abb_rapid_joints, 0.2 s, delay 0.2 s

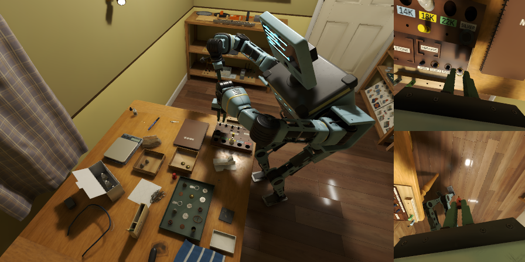R joints 153 75 -97 116 115 -111 55, 392 -380 163, -20 4 -98, -17 -99 0, 11. L joints 134 -3 -91 83 98 -90 142, 470 -99 73, 0 0 -100, 84 -55 0, 18. Torso joints 260. Base. Camera 806 665 843, -17 -67 -72, -97 25 0
T_ROB_R: MoveAbsJ [152.9,74.6,-97.2,115.5,114.6,-110.7,54.9], vmax, fine, tool0;
T_ROB_R: g_MoveTo 10.9;
T_ROB_L: MoveAbsJ [133.8,-3.0,-91.2,82.6,98.1,-89.6,142.4], vmax, fine, tool0;
T_ROB_L: g_MoveTo 18.2;
Set_torso [259.8];
Set_base [0.0,0.0,0.0];

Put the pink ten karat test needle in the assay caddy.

T_ROB_R: MoveAbsJ [152.9,74.5,-97.2,115.6,114.5,-110.8,55.0], vmax, fine, tool0;
T_ROB_R: g_MoveTo 8.1;
T_ROB_L: MoveAbsJ [132.6,-4.8,-92.3,80.9,96.6,-88.7,142.9], vmax, fine, tool0;
T_ROB_L: g_MoveTo 13.3;
Set_base [-0.1,-0.2,0.0];
